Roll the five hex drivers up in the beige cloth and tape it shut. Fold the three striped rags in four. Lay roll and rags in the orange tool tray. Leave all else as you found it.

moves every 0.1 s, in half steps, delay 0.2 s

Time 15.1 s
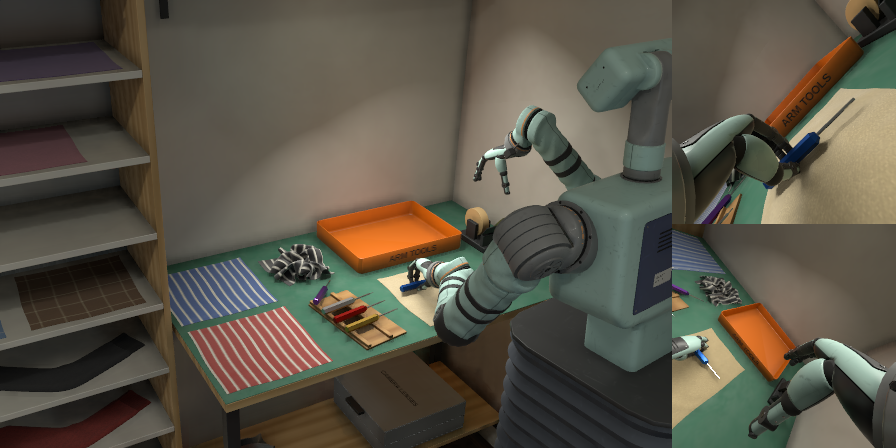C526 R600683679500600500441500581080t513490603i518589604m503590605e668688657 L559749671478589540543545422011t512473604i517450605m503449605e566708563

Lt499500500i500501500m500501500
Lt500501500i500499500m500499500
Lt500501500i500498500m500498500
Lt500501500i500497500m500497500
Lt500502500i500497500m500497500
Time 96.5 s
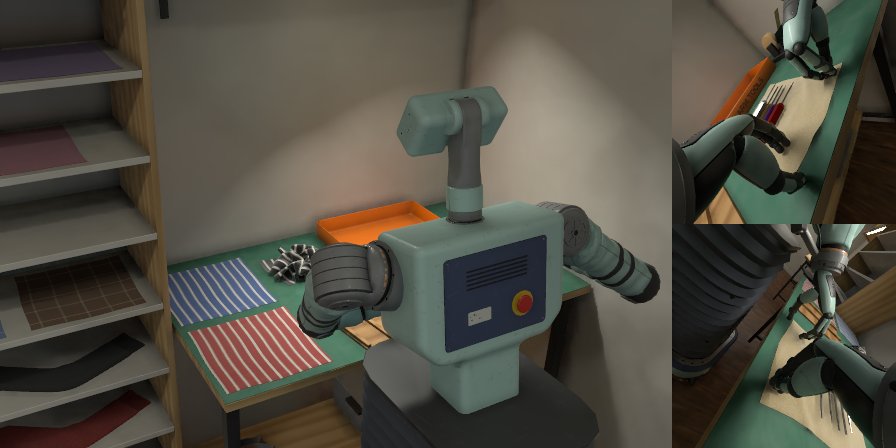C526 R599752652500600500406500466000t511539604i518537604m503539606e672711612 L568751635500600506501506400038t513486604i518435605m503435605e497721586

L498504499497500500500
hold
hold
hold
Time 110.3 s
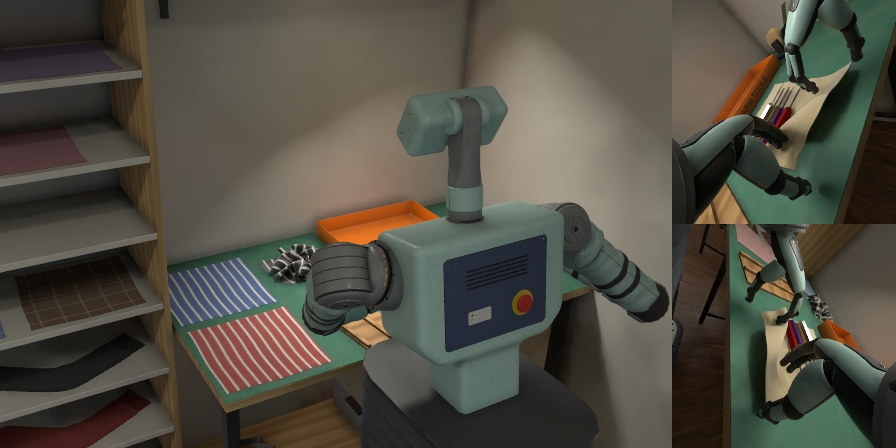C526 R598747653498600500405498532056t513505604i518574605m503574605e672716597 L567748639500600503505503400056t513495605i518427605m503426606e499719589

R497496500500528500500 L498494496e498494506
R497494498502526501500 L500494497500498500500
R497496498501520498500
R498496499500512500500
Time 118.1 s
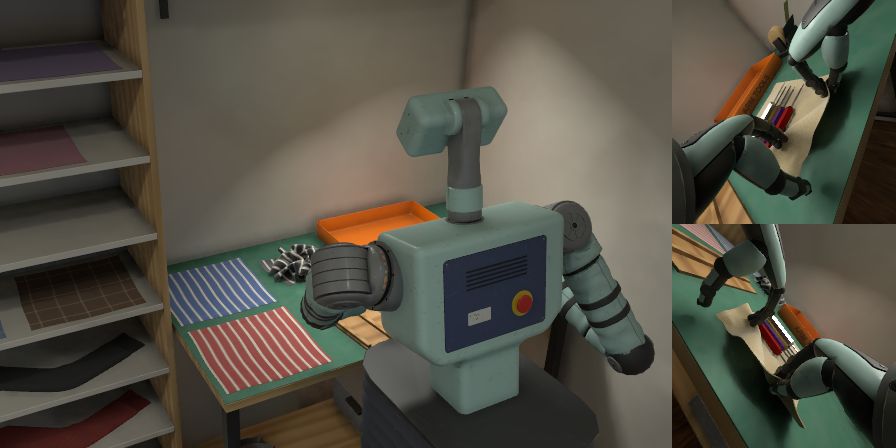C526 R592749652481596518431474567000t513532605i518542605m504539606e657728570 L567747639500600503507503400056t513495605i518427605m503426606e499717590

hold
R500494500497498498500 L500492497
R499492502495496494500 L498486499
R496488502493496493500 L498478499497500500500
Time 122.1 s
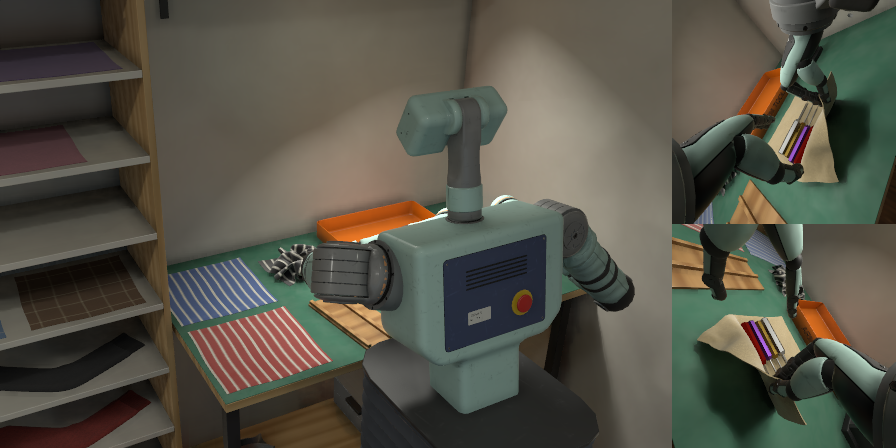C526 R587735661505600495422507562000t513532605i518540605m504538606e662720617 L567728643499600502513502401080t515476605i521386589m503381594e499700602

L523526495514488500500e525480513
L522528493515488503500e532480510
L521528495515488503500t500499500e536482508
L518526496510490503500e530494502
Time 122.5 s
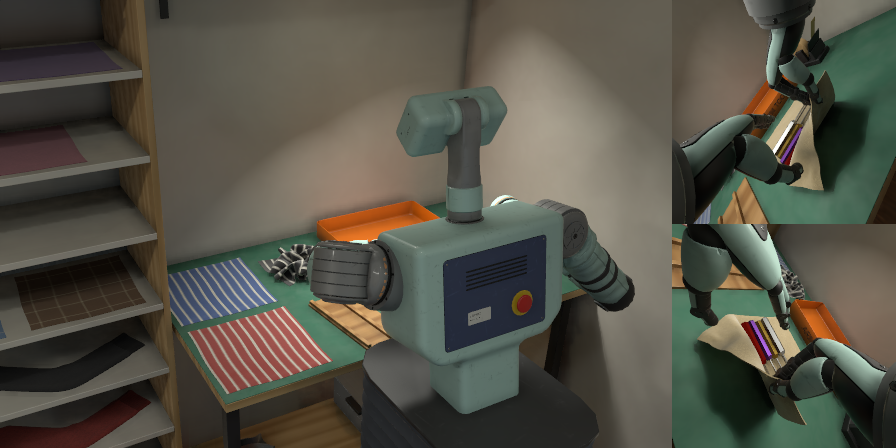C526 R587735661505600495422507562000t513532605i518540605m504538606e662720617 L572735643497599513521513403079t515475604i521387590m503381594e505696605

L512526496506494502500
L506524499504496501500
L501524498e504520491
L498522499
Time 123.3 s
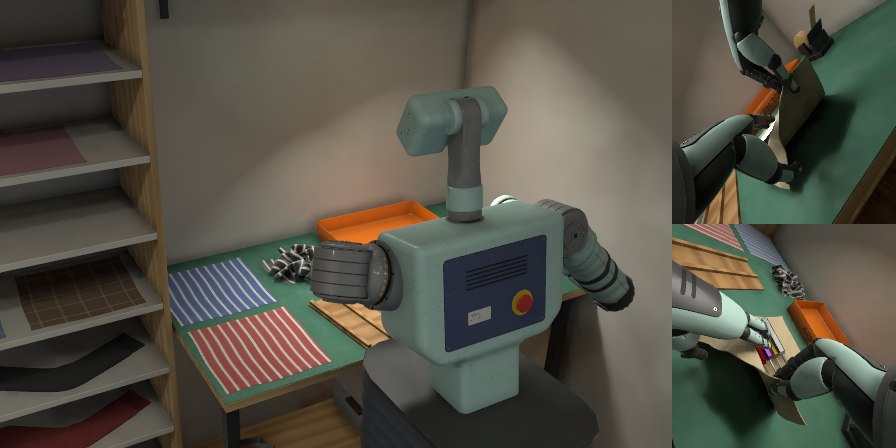C526 R587735661505600495422507562000t513532605i518540605m504538606e661720617 L575746643494598520528521406078t515475604i521387590m503381594e510699603

hold
hold
L497496500
L495496504
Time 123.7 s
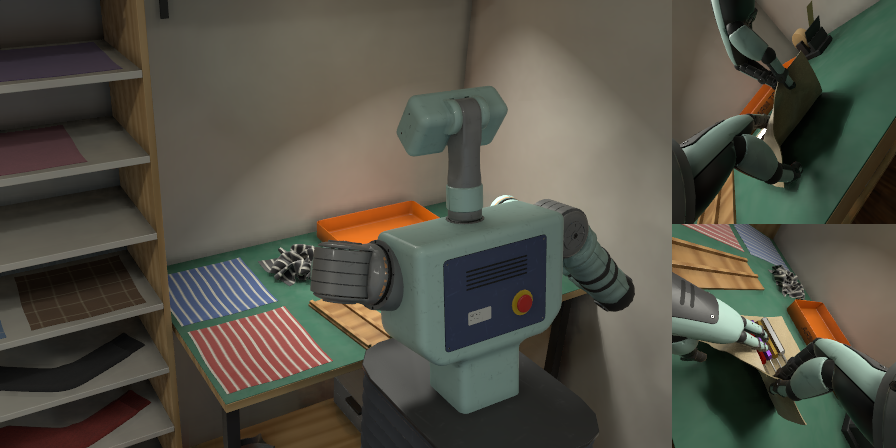C526 R587735661505600495422507562000t513532605i518540605m504538606e662720617 L575748643494598520527521406078t515475604i521387590m503381594e511700603

L493496507503500500500
L490496510
L489498512502502501500
L491498513502502501500
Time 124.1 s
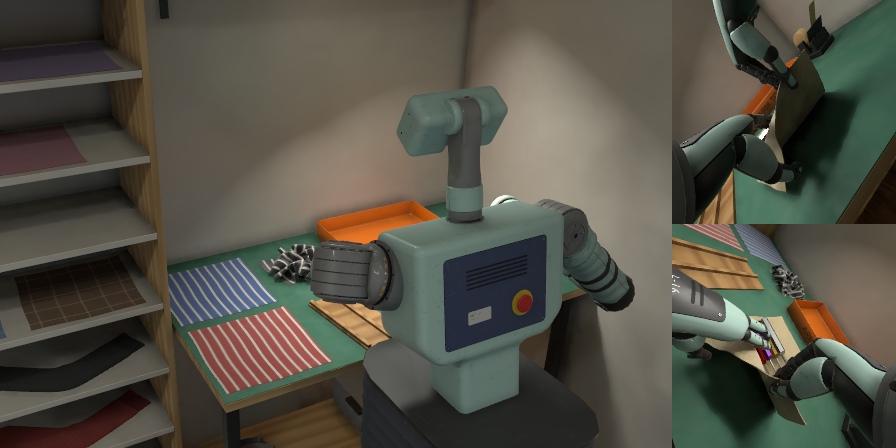C526 R587735661505600495422507562000t513532605i518540605m504538606e662720617 L574748645494598521527522406078t515475604i521387590m503381594e509699603

L489496512503500500500
L487492511503500500500
L489488509
L490484507
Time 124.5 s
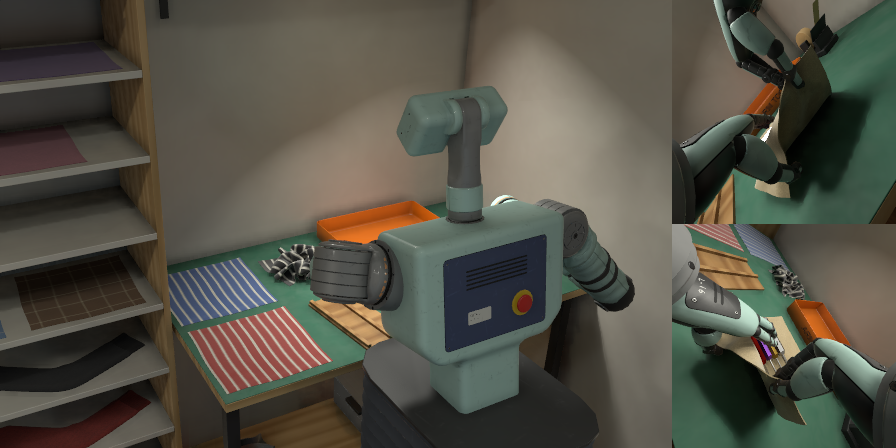C526 R587735661505600495422507562000t513532605i518540605m504538606e662720617 L571747649494597522527523406078t515475604i521387590m503381594e507698604

L489482505498500499500
L489480505
L489480505497500500500e490484507
L490482503
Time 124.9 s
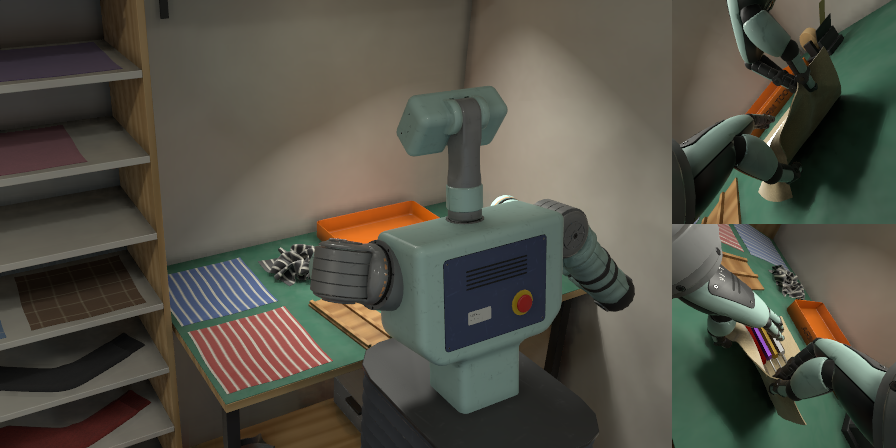C526 R587735661505600495422507562000t513532605i518540605m504538606e662720617 L569744651495597522527522406078t515475604i521387590m503381594e505696605

L492486501498500499500
L496490499
L497494498
hold
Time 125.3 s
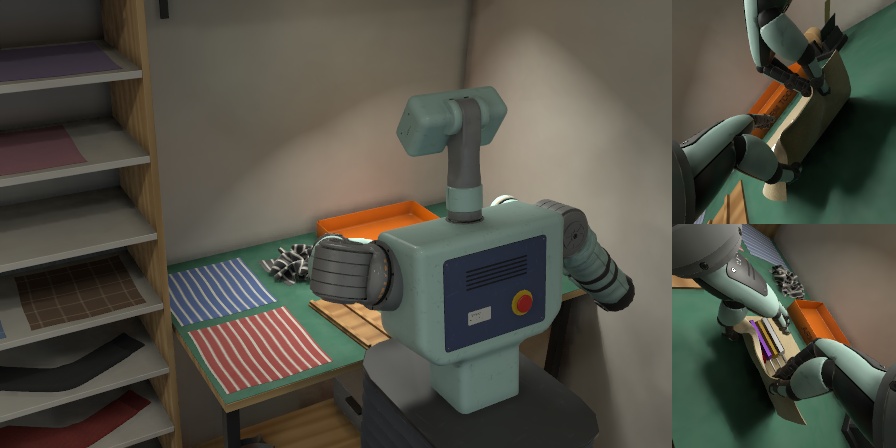C526 R587735661505600495422507562000t513533605i518540605m504538606e662720617 L568742651495598520527521406078t515475604i521387590m503381594e503694606

hold
hold
L500494497
L500492497497500500500
L497488498e497486505
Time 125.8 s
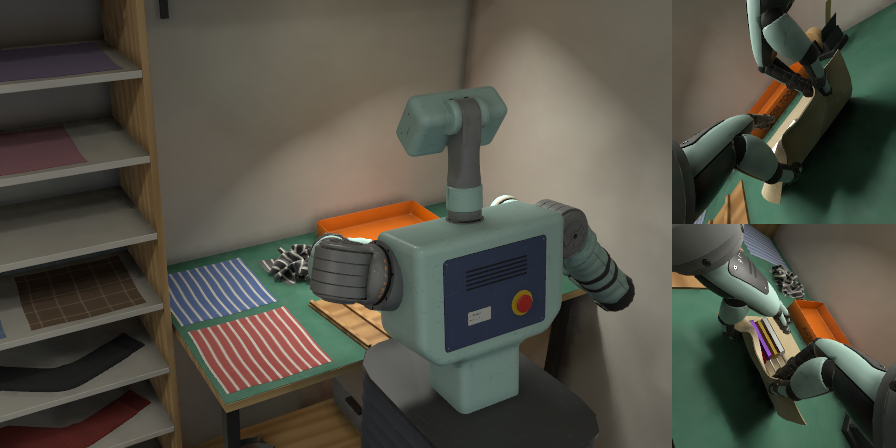C526 R587735661505600495422507562000t513533605i518540605m504538606e662720617 L568741651495598520527521406078t515475604i521387590m503381594e503694606

L495484497497500498500e494478508
L495482494496500499500e494474508
L493480495496500499500e494476508
L493480495496500499500e494482505
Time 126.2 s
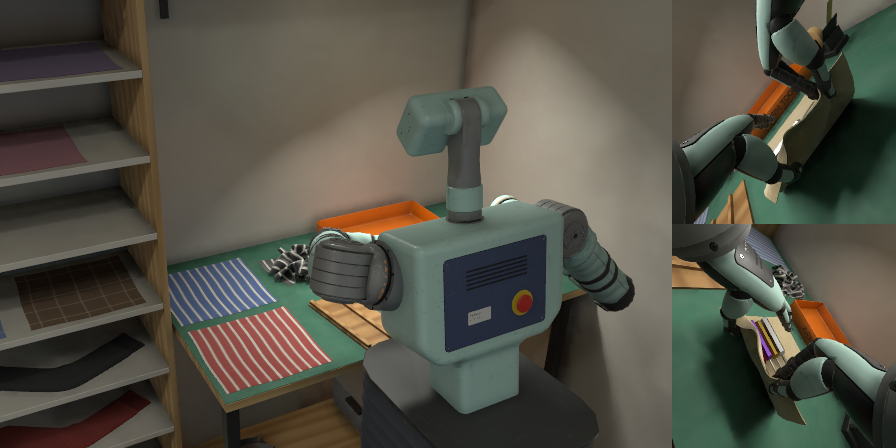C526 R587735661505600495422507562000t513533605i518540605m504538606e662720617 L567739651495598518527518405078t515475604i521387590m503381594e502692607

L493484495496498499500
L495488497496498499500
L498490496
hold
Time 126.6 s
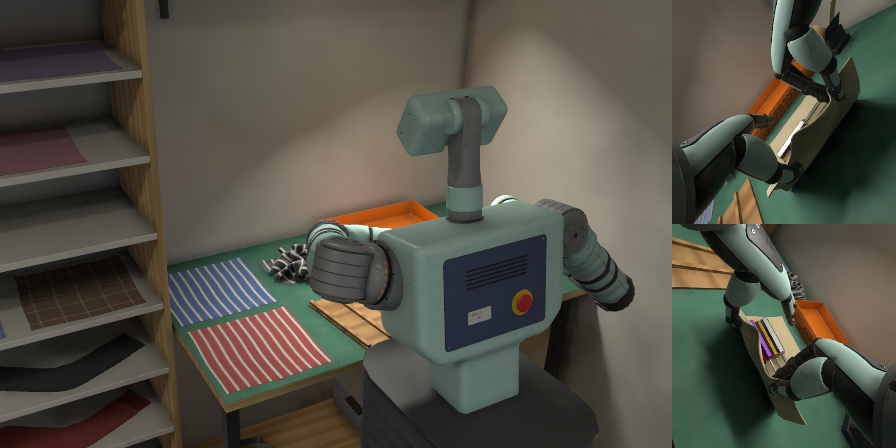C526 R587735661505600495422507562000t513533605i518540605m504538606e661720617 L566736650496599514528514405078t515475604i521387590m503381594e501688608

hold
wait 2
Lt498510500i498512509m500524510
L501496496t498509501i497529516m500535511
Lt498510500
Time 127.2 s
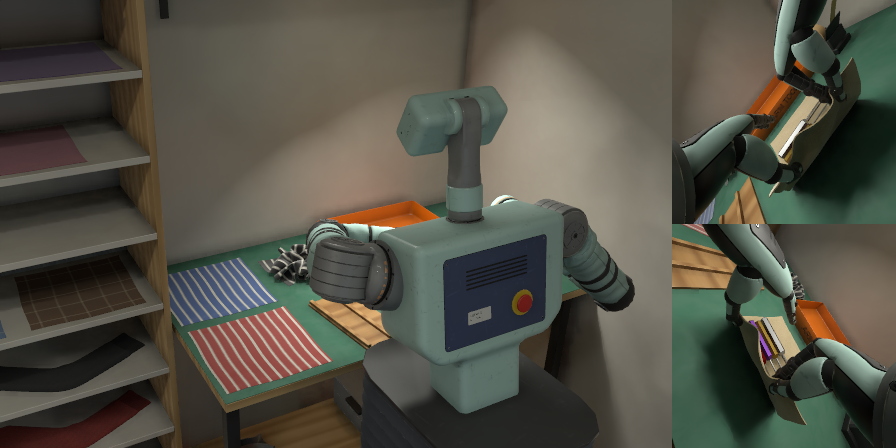C526 R587735661505600495422507562000t513533605i518540605m504538606e662720617 L566736650496599513528514405078t515475604i521387590m503382595e501687608

L499498494i498516507
L499498494t500507499i499510501m500506500
L499496494t500505500i500505500m500505500
Lt500508500i500504499m500505500
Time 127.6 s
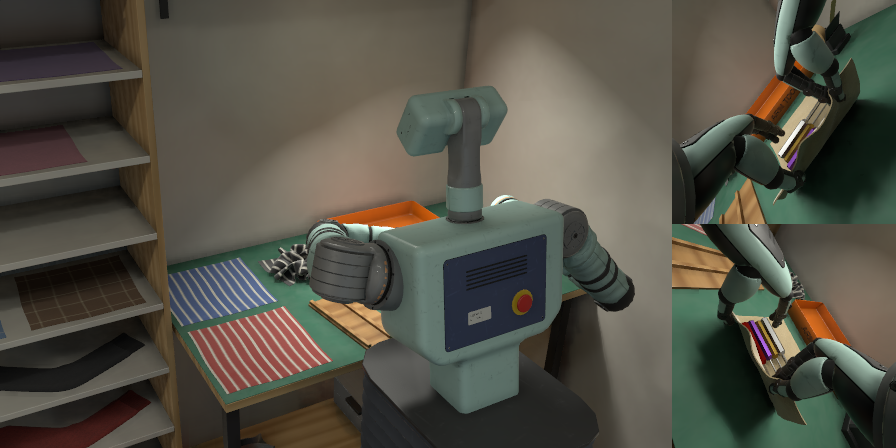C526 R587735661505600495422507562000t513533605i518540605m504538606e662720617 L566736650496599513528514405058t513485604i518414605m503415605e501687608

L501496496i500504500m500505500
Li500506500m500505500
L501498496i500506500m500505500
L499498494i500505500m500505500
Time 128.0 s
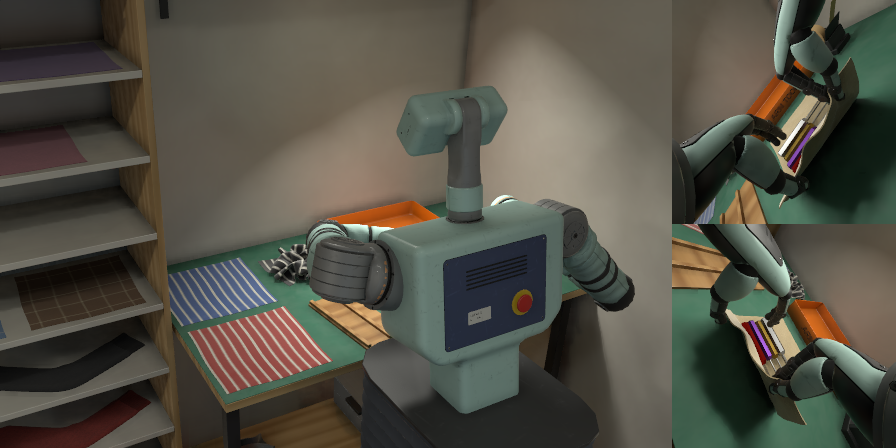C526 R587735661505600495422507562000t513533605i518540605m504538606e662720617 L566736649496599513528514405059t513493604i518422605m503421605e501688608

Li500505500m500505500
L500496497i500506500m500505500
Li500505500m500505500
Li500505500m500505500
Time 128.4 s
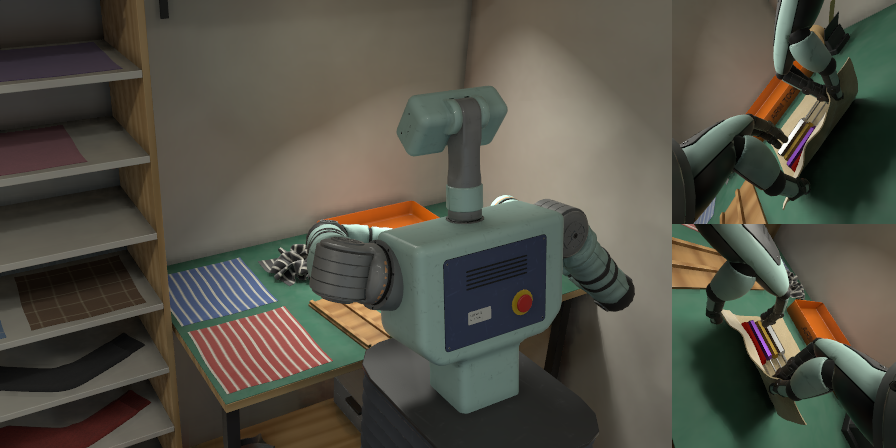C526 R587735661505600495422507562000t513533605i518540605m504538606e662720617 L566736649496599513528514405053t513494604i518429605m503427605e501688608

Li500505500m500505500
Li500505500m500505500
Li500505500m500505500
Li500505500m500505500
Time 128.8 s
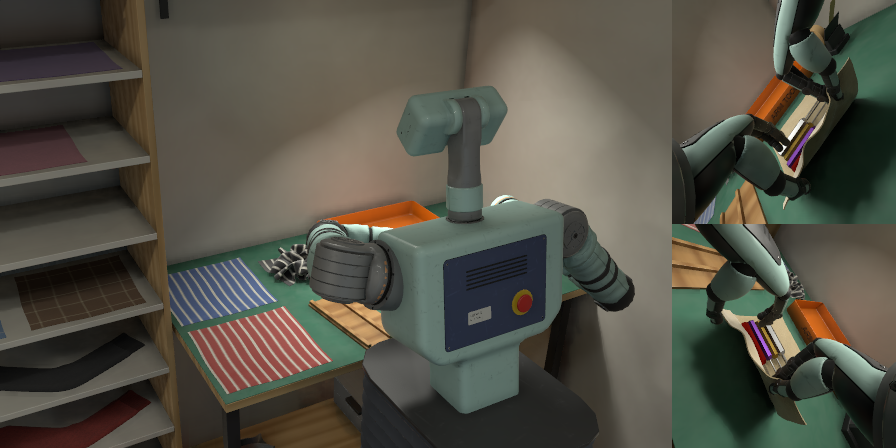C526 R587735661505600495422507562000t513533605i518540605m504538606e662720617 L566736649496599513528514405047t513494604i518435605m503434605e501688608

Li500505500m500505500
Li500505500m500505500
Li500505500m500505500
Li500505500m500505500
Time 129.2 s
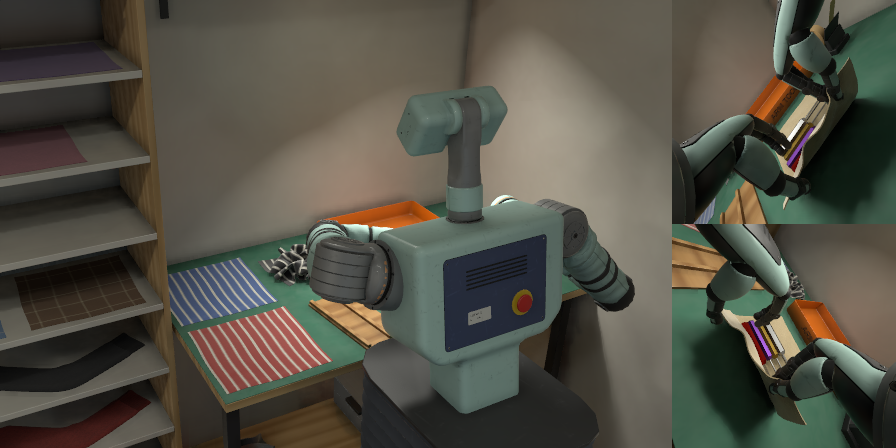C526 R587735661505600495422507562000t513533605i518540605m504538606e662720617 L566736649496599513528514405042t513494604i518441605m503439605e501688608

Li500505500m500505500
Li500505500m500505500
Li500505500m500505500
Li500505500m500505500
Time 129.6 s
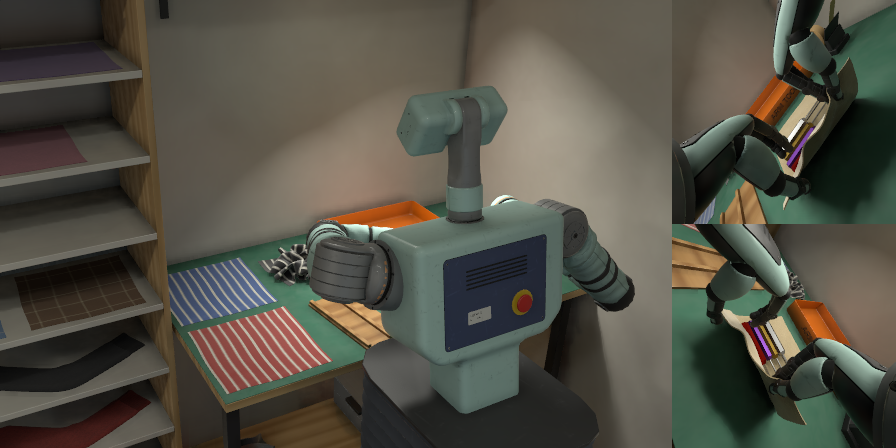C526 R587735661505600495422507562000t513533605i518540605m504538606e662720617 L566736649496599513528514405035t513494604i518448605m503446605e501688608

Li500505500m500505500
Li500506500m500505500
Li500506500m500505500
Li500506499m500505500
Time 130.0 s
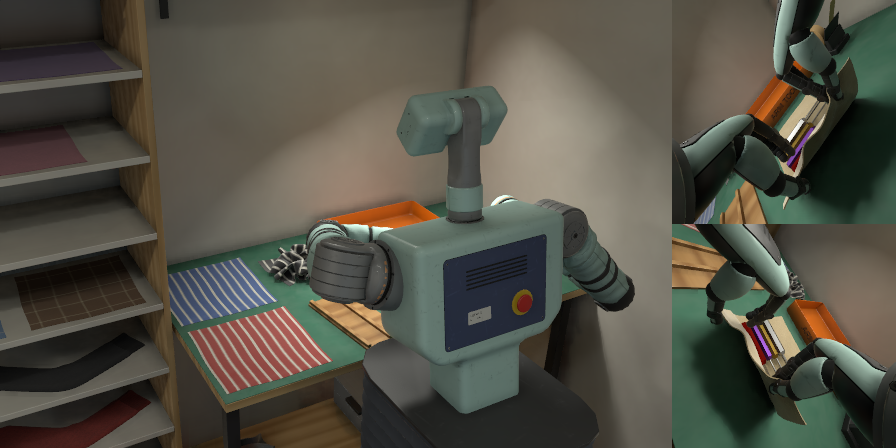C526 R587735661505600495422507562000t513533605i518540605m504538606e662720617 L566736649496599513528514405029t513494604i518453606m503452605e501688608

Li500506498m500506500
Lm500506500
Lt500492500i500501500m500501499
Lt500484499i499504498m500502498
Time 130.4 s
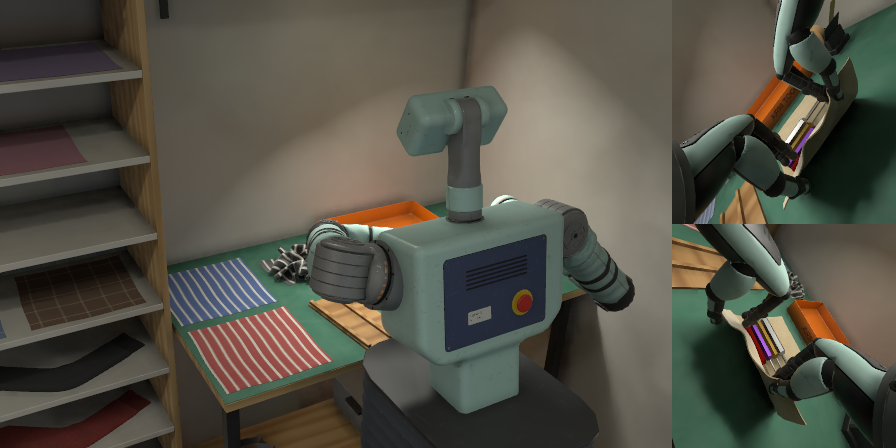C526 R587735661505600495422507562000t513533605i518540605m504538606e662720617 L566736649496599513528514405022t513494604i518461604m503458606e501688608

Lt500491500i500500501m500502500
Lt500491500
Lt500493501i501499501
Lt500493500
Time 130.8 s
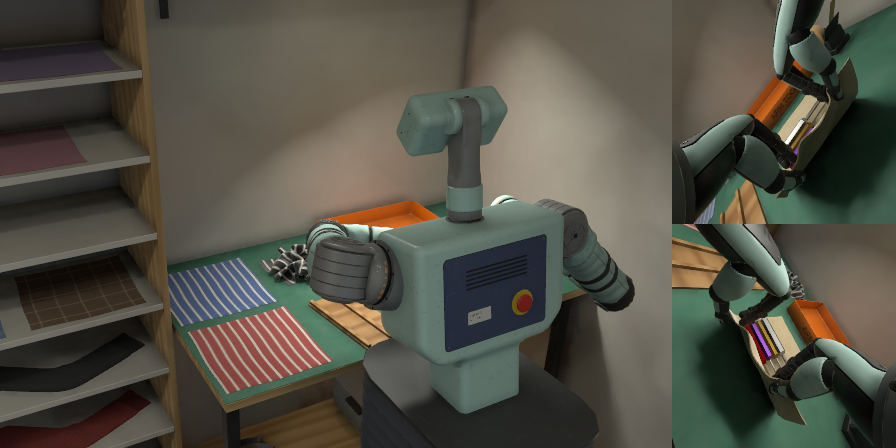C526 R587735661505600495422507562000t513533605i518540605m504538606e662720617 L566736649496599513528514405009t513483604i517462604m503461605e501688608

Lt500492500
Lt500492500
hold
Lt500493500
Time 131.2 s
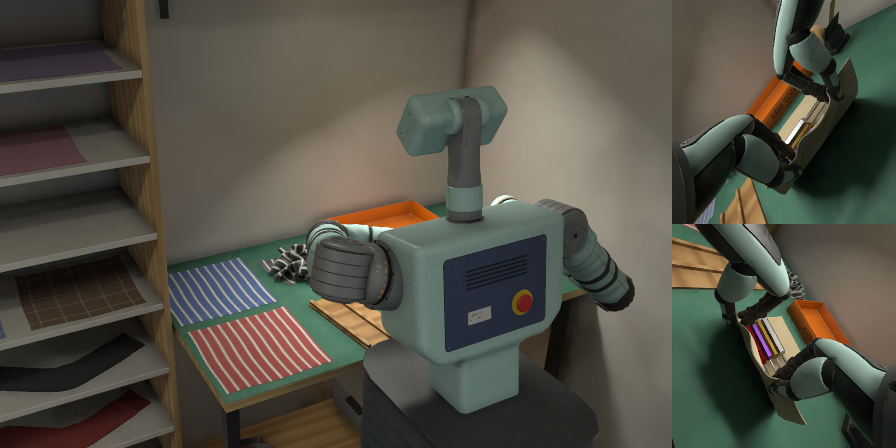C526 R587735661505600495422507562000t513533605i518540605m504538606e662720617 L566736649496599513528514405001t513476604i518462604m503462605e501688608

Lt500492500
Lt500492499
Li499503499
Lt501484494i498511495m501505497
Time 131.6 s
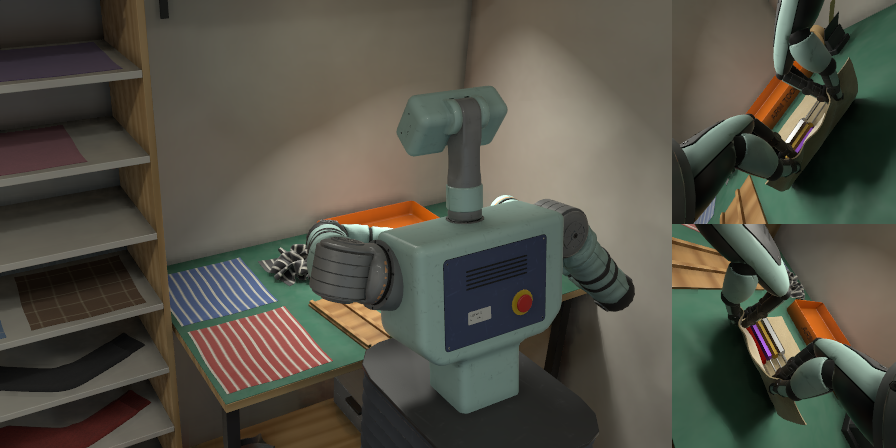C526 R587735661505600495422507562000t513533605i518540605m504538606e662720617 L566736649496599513528514405000t513471606i519460605m503462606e501688608

Lt502474489i497517492m501508495
R497496500 L496496499498502499500t503470485i495519490m501510494
R495494504500502500500 L492494501497502498500
R494490508502504501500 L489490505494502498500
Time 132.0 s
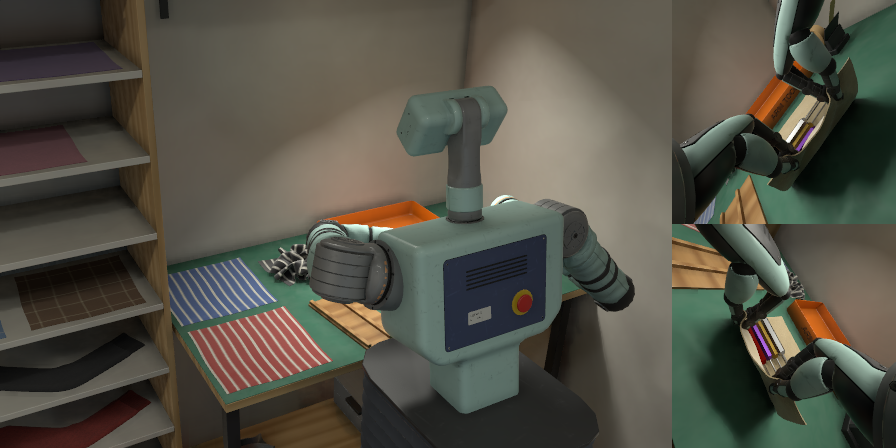C526 R587735661505600495422507562000t513533605i518540605m504538606e661720617 L566736649496599513527513405000t512467605i519460605m504462605e500688608

R493490510502506501500 L485488507492502497500i496519490
R492490511502508501500 L483488507490502497500
R491488513504508501500 L481486509490502497500
R492488514503508500500 L480486508492502497500
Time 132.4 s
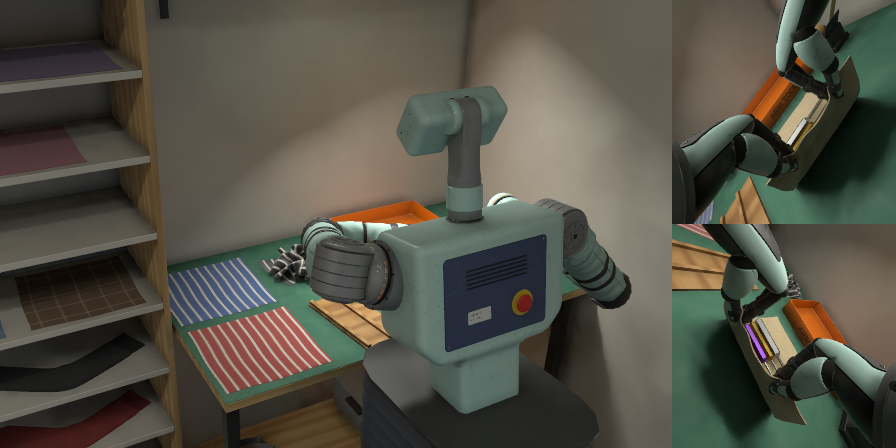C526 R585734664504600496424506565000t513533605i518541605m504538606e660720620 L563734651498600507526507404000t511468605i519460605m504463605e497686608

R492488514502506501500 L483488507492504497500
R495488511502504501500 L484488506491502499500
R499488509501504498500 L488488504
R500488507500502497500 L489488502496500499500
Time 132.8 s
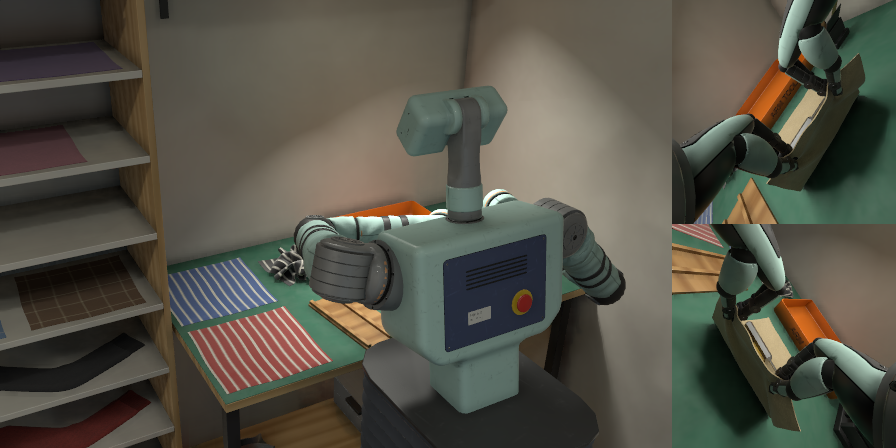C526 R583732667503600497427504569000t513533605i518541605m504538606e658719623 L560732653500600500524500403000t512468605i519460605m504463605e494685608

R500488507498500496500 L490490500
R498488506 L489490502497502500500
R498490506501500496500 L490488503497500500500
R500488507498500496500 L492488501497500500500
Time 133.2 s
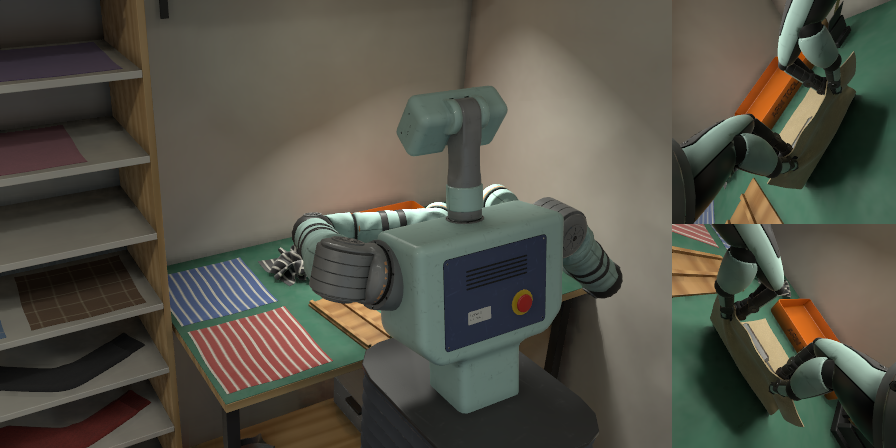C526 R582730668504600495428506569000t513533605i518541605m504538606e657717628 L559730654501600497524497403000t512467605i519459605m504463605e493683608

R501488506498500496500e493494517 L492490501496500499500
R498490506498500496500 L490490503496500499500
R497492508498500496500 L489490502
R497492508498500496500 L489492505496500499500
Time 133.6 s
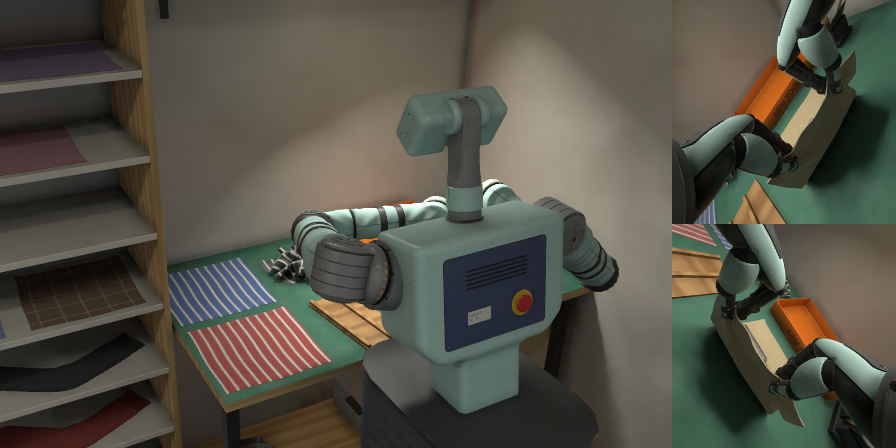C526 R581728670506600493428509569000t513533605i518541605m504538606e656715632 L558728656502600495524494403000t512467605i519459605m504463605e493682608

R499494509498500496500t503529485 L489494505
R499494509499500494500 L489494505496502499500
R497494508499500494500 L489494505496502499500
R496494509498500496500 L489496505496500499500
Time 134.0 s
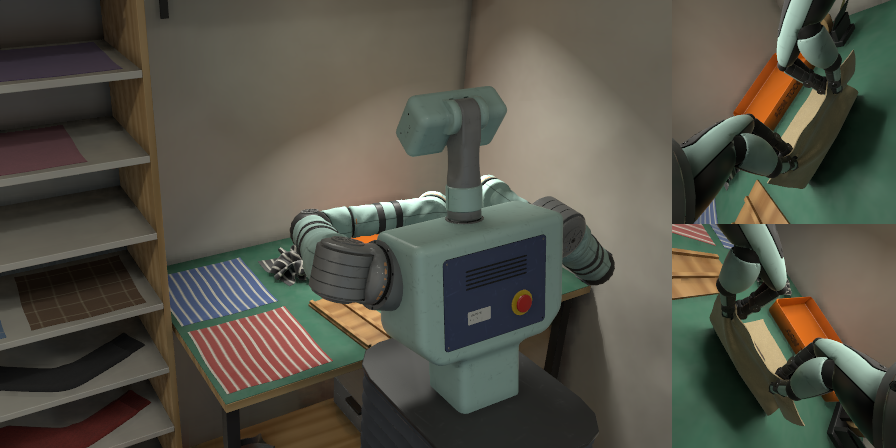C526 R580727671509599491429513569000t513533605i518541605m504538606e655713635 L557727658503600491524491403000t512467605i519459605m504463605e492682608

R497494508498498496500 L490496503
R498494506498498496500 L492494501497500500500
hold
L495498497
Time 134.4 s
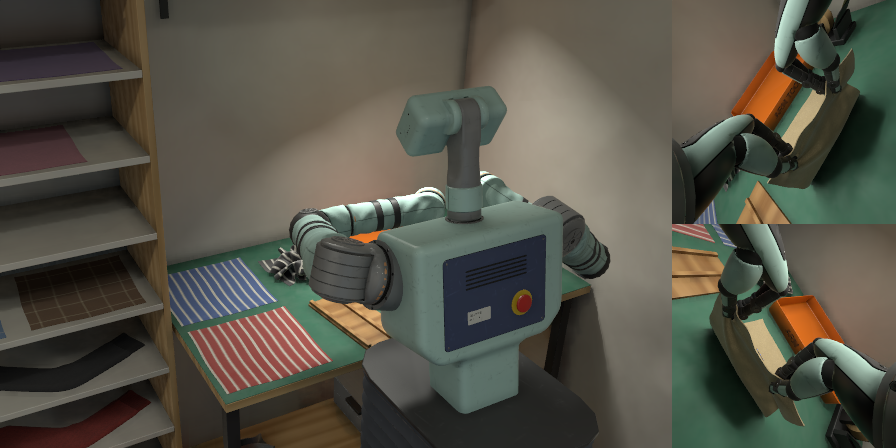C526 R579727673511599489429515568000t513533605i518541605m504538606e653711638 L556727659504599489524489404000t512467605i519459605m504463605e492682608

hold
hold
R503498502
R502498504 L494498498499500502500
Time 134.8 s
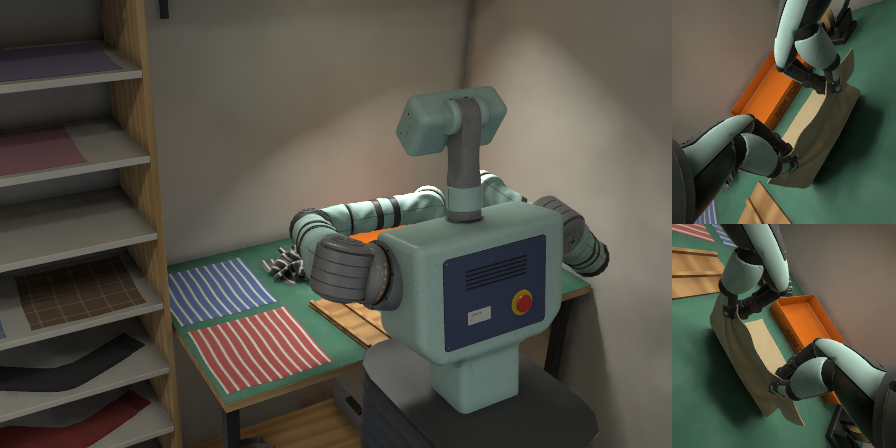C526 R579727673511599489429516568000t513533605i518541605m504538606e653710639 L556727659504599489524488404000t512467605i519459605m504463605e492681608

R499498504500502497500 L492498501497500500500
R497498508 L490498503497500500500
R497498510500502497500 L490498507497498500500
R496498512498502496500 L490498510497498500500
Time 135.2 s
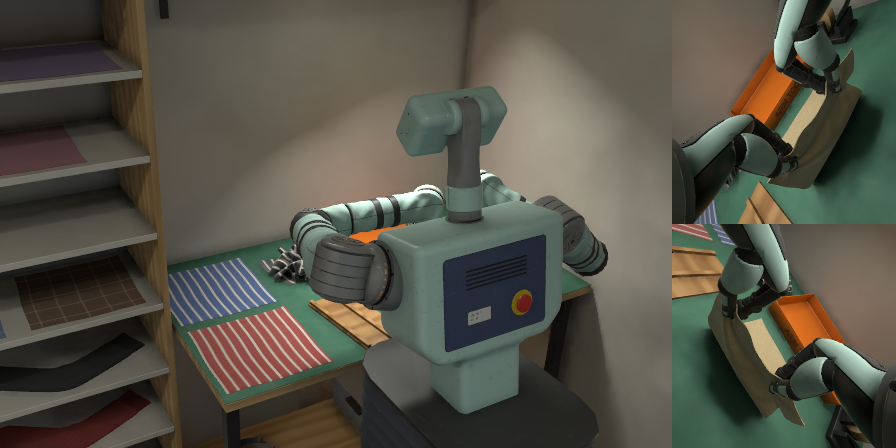C526 R578727674512599488429517569000t513533605i518541605m504538606e652710640 L555727660503599487524487404000t512467605i519459605m504463605e492681608

R495496514498502496500 L490498510497498500500
R494498513498502496500 L489498509496498499500
R494498513500504497500 L487498511496498499500
R494500513500502497500 L487500511497498500500
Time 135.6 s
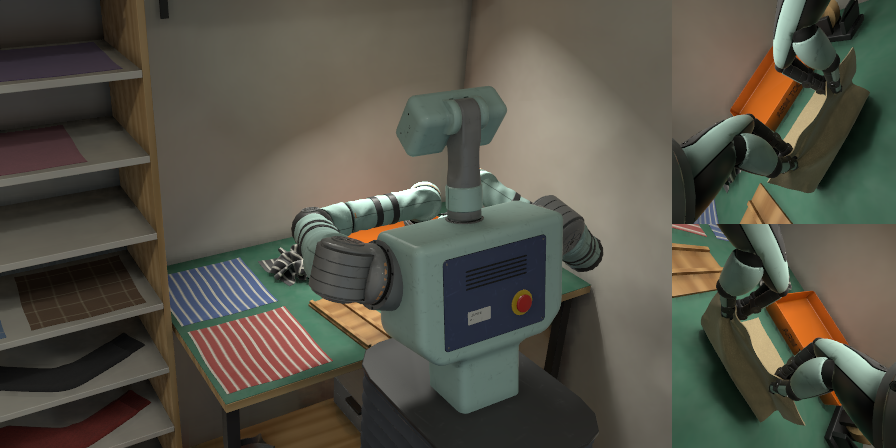C526 R576727677514598486431520570000t513533605i518541605m504538606e649709643 L554727663504599484526484405000t512467605i519459605m504463605e493681609

R494502513498500496500 L490502510497498500500
R494502513498502496500e481504509 L490504510496500499500
R494504513499502494500e479504509 L487504511494500501500
R494504513499500494500 L487504511494498501500
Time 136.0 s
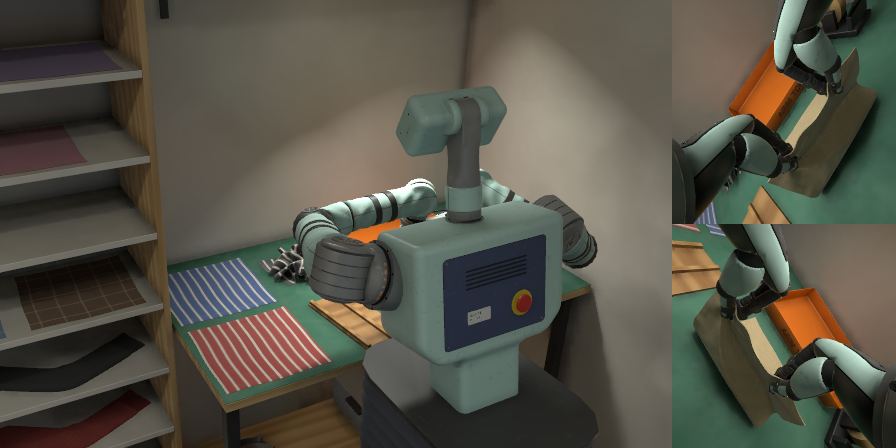C526 R575728680515597483432522570000t513533605i518541605m504538606e646709645 L552728666505598482526481405000t512467605i519459605m504463605e494681609

R494504513499500494500 L489504512494498501500
R494504513499502494500 L489506512494498501500
R494506513499502494500 L489506509494498501500
R492508511500500493500 L489508509494498501500
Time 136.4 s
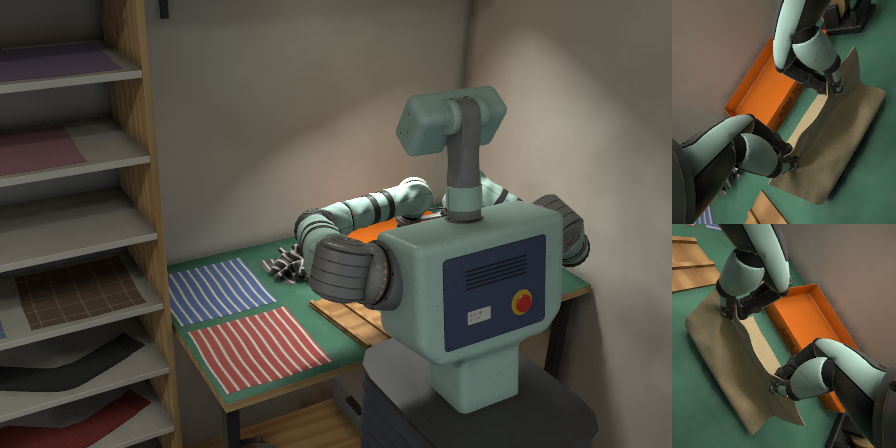C526 R573729683517597481432526569000t513533605i518541605m504538606e644709647 L550729669506598479526478406000t512467605i519459605m504463605e495682609

R495508511 L490510510494498501500
R495510511502502494500 L490510510495498504500
R494510508502502494500 L489510509495498504500
R494512508502502494500 L490512507493498503500
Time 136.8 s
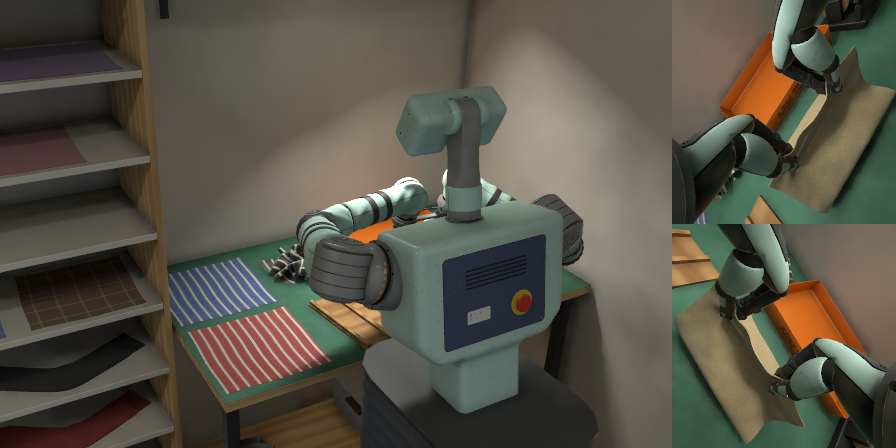C526 R571732686519596478433529568000t513533605i518541605m504538606e640709649 L548732672508597476525475406000t512467605i519459605m504463605e496683609

R493512510502500494500 L490512507
R496512509502500494500 L491512509493496503500
R496512509502502494500 L493514507
R495514507 L492514504495498504500
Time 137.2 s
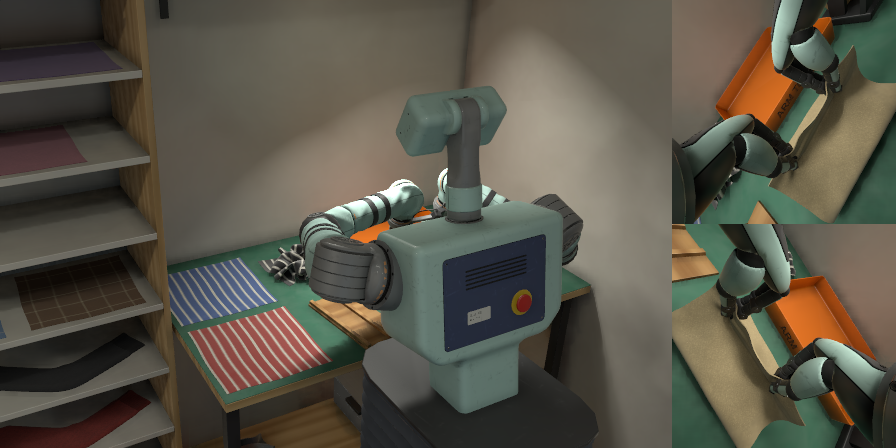C526 R570735689521595476433532567000t513533605i518541605m504538606e637710649 L547735675509596474524473407000t512467605i519459605m504463605e498684609

R498514503 L493516503494498505500
R499516502e487514494 L494516501
R499516502e486516492 L494516501e519492504
R499516502 L494514501e518488506
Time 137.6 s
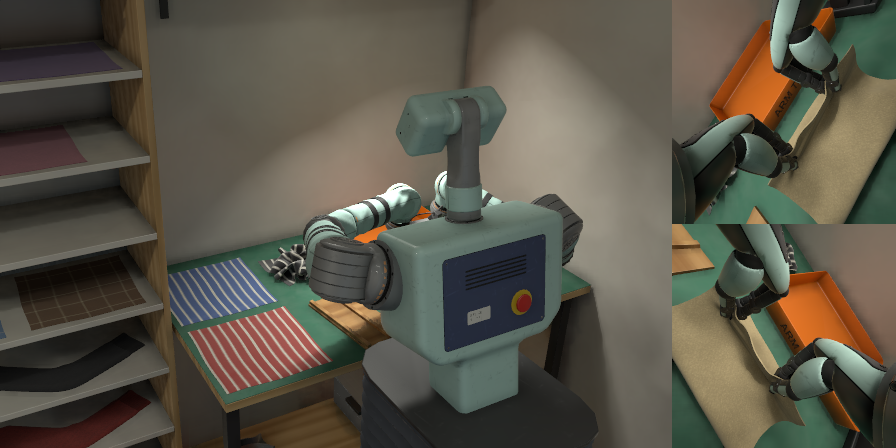C526 R569739690521594475433533567000t513533605i518541605m504538606e635712649 L546739676509596473524472407000t512467605i519459605m504463605e500686608

R499514502 L494514501e519492504
R500510500 L496510499e519492504
R501506498 L497504498e519490504
L495500497e518492503
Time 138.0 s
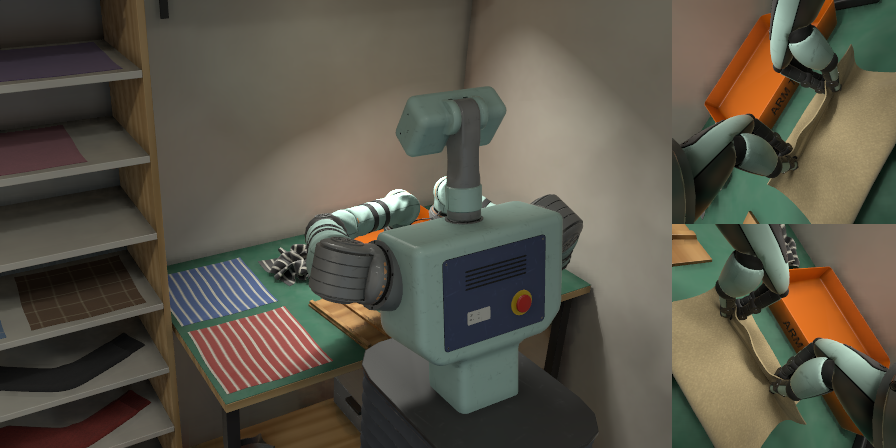C526 R568743691521595475433533567000t513533605i518541605m504538606e634714648 L546743677509596473524472407000t512467605i519459605m504463605e500684609

R500498497
hold
hold
hold
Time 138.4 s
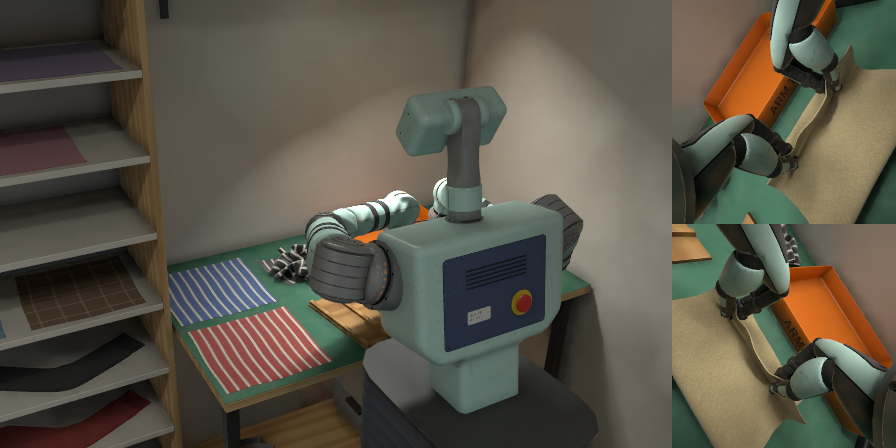C526 R568743691521595475433533567000t513533605i518541605m504538606e633714647 L545743677509596473524472407000t512467605i519459605m504463605e500684609

hold
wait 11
R502500497 L498498496
R502502497 L498502496497496505500e518492503
R501506496508502496500 L498506496e519490504
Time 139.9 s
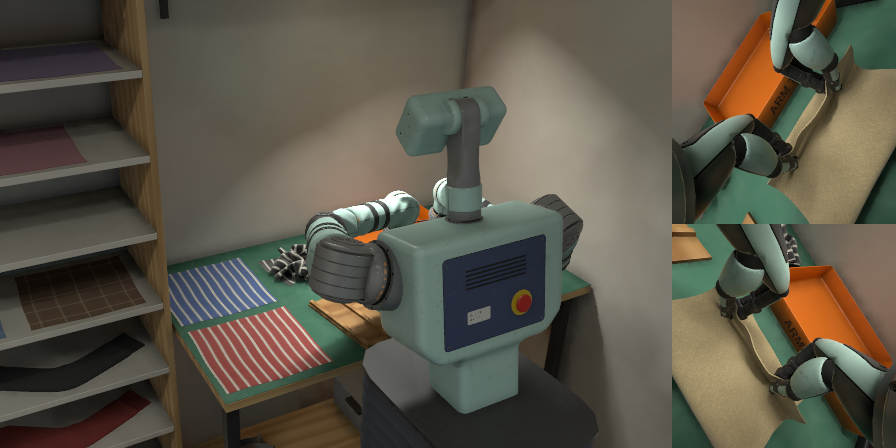C526 R568743691521595475433533567000t513533605i518541605m504538606e634714647 L545743677508596473524472407000t512467605i519459605m504463605e500684609

R501508496510502497500 L499508494498496506500e519492504
R500510493511502498500 L501508496500494507500e522494503
R500508493511502498500 L501508496e524494505
R499506494511502495500 L500506497495494507500e527494504
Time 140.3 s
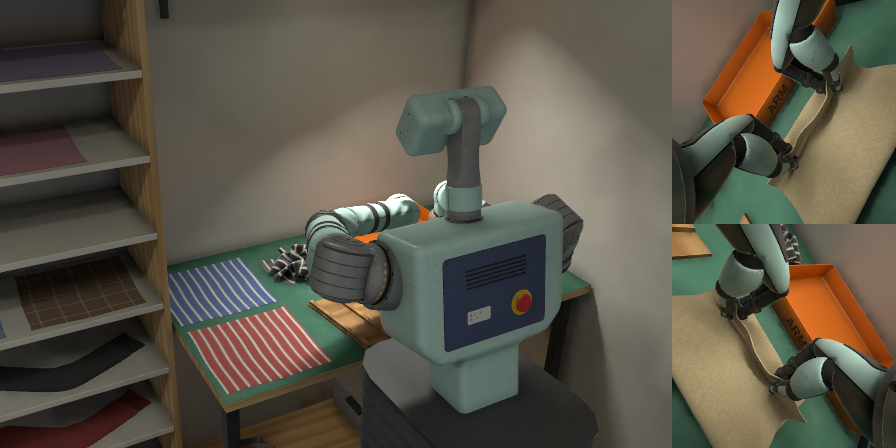C526 R569745691520595477433531568000t513533605i518541605m504538606e634716645 L546746677508597475525474407000t512467605i519459605m504463605e500682609

R499504494511502495500 L498504496495494507500
hold
hold
hold
